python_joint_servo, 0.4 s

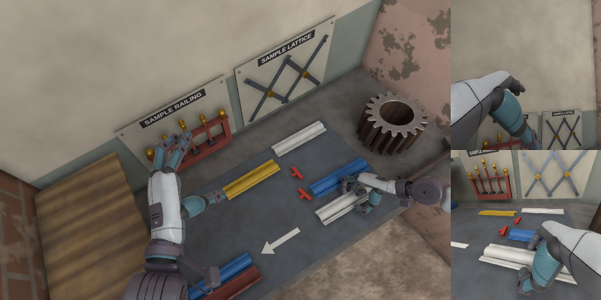R joints 25 59 -43 93 95 -28 -2, 577 -294 10, -10 57 -82, 98 19 1, 30, tips 23 24 137, 24 92 137, 9 55 86. L joints 28 16 0 140 26 -67 40, 613 138 526, 62 -57 -54, -75 -23 -62, 119, tips 21 14 152, 30 -130 154, 6 -130 154. Torso joints 553. Camera 333 84 1017, 52 -1 -85, -28 -95 -16
right.servo_j([0.435, 1.022, -0.749, 1.630, 1.658, -0.486, -0.034])
right.gripper.move(0.030)
right.move_thumb(0.023, 0.024, 0.137)
right.move_index(0.024, 0.092, 0.137)
right.move_middle(0.009, 0.055, 0.086)
left.servo_j([0.490, 0.286, -0.006, 2.448, 0.446, -1.176, 0.699])
left.gripper.move(0.119)
left.move_thumb(0.021, 0.014, 0.152)
left.move_index(0.030, -0.130, 0.154)
left.move_middle(0.006, -0.130, 0.154)
torso.move(0.553)

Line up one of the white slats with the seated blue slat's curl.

right.servo_j([0.443, 1.033, -0.757, 1.639, 1.661, -0.481, -0.025])
right.gripper.move(0.014)
right.move_thumb(0.024, 0.028, 0.135)
right.move_index(0.025, 0.088, 0.136)
right.move_middle(0.009, 0.055, 0.079)
left.servo_j([0.490, 0.286, -0.006, 2.449, 0.447, -1.177, 0.699])
left.move_thumb(0.021, 0.013, 0.152)
